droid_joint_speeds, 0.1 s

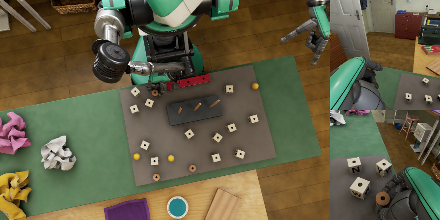R joints 139 7 -124 123 -68 96 48, 372 -119 827, 44 -24 -87, -50 -87 -1, 15, tips 15 26 124, 15 68 125, 6 44 74, -10 40 66, -22 39 59. L joints 90 114 -24 125 -74 75 -111, 399 360 1163, 41 -41 -81, -81 -58 -12, 72, tips 15 12 123, 15 -106 124, 6 -44 75, -10 -40 66, -21 -39 60. Torso joints 139. Base. Camera 602 -119 1865, -13 3 -99, 19 98 0

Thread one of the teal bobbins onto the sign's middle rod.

[0.00, 0.00, 0.00, 0.00, 0.00, 0.00, 0.00, 1.00, 0.005, 0.033, -0.011, 0.008, -0.036, -0.011, 0.000, 0.000, -0.010, 0.000, 0.000, -0.010, 0.004, 0.005, -0.010, 0.00, 0.00, 0.00, 0.00, 0.00, 0.00, 0.00, 0.26, 0.000, 0.000, 0.000, 0.000, 0.000, 0.000, 0.000, 0.000, 0.000, 0.000, 0.000, 0.000, 0.000, 0.000, 0.000, 0.000, 0.000, 0.000, 0.00]
